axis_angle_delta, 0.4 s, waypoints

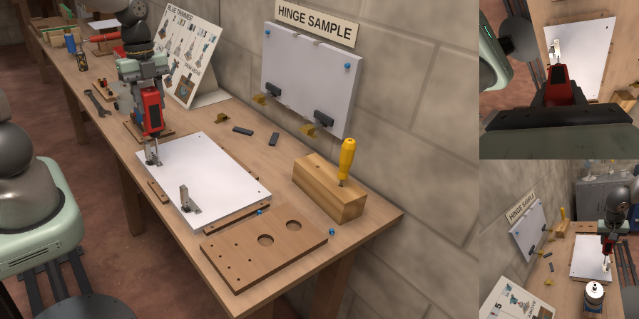R 369 11 200, 0 -19 -98, 100 -4 0, 42. Camera 90 -778 624, 46 67 -58, 83 -56 1

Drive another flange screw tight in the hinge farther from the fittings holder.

position: 0.0 0.1 -0.3; rotation: 1.00 0.04 -0.07 0.8; gripper: 3.2
